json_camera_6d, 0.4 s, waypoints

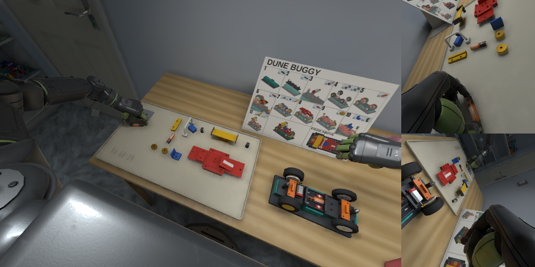R 420 68 520, 1 14 99, -94 -34 5, 0, tips 21 44 80, 17 48 124, 6 43 75, -10 40 66, -22 39 60. L -276 -43 772, 0 58 81, -100 5 -4, 30, tips 15 -15 124, 15 -77 125, 6 -44 72, -10 -40 64, -21 -39 58. Base. Head 22 55. Camera 624, 0 -58 -82
{"right": {"position": [0.420, 0.068, 0.520], "rotation": [-0.348, 0.929, -0.128, -0.937, -0.344, 0.054], "gripper": 0.000, "thumb": [0.021, 0.044, 0.080], "index": [0.017, 0.048, 0.124], "middle": [0.006, 0.043, 0.075], "ring": [-0.010, 0.040, 0.066], "little": [-0.022, 0.039, 0.060]}, "left": {"position": [-0.276, -0.043, 0.772], "rotation": [0.064, 0.811, -0.582, -0.998, 0.052, -0.038], "gripper": 0.030, "thumb": [0.015, -0.015, 0.124], "index": [0.015, -0.077, 0.125], "middle": [0.006, -0.044, 0.072], "ring": [-0.010, -0.040, 0.064], "little": [-0.021, -0.039, 0.058]}, "base": [0.000, 0.000, 0.000], "head": [0.388, 0.955]}

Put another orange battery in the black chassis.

{"right": {"position": [0.420, 0.068, 0.520], "rotation": [-0.348, 0.929, -0.127, -0.937, -0.344, 0.053], "gripper": 0.000, "thumb": [0.021, 0.045, 0.080], "index": [0.017, 0.047, 0.125], "middle": [0.006, 0.044, 0.075], "ring": [-0.010, 0.040, 0.066], "little": [-0.022, 0.039, 0.060]}, "left": {"position": [-0.276, -0.055, 0.756], "rotation": [0.064, 0.811, -0.582, -0.998, 0.051, -0.039], "gripper": 0.015, "thumb": [0.016, -0.024, 0.123], "index": [0.016, -0.068, 0.124], "middle": [0.006, -0.044, 0.068], "ring": [-0.010, -0.040, 0.060], "little": [-0.021, -0.039, 0.055]}, "base": [0.000, 0.000, 0.000], "head": [0.388, 0.955]}
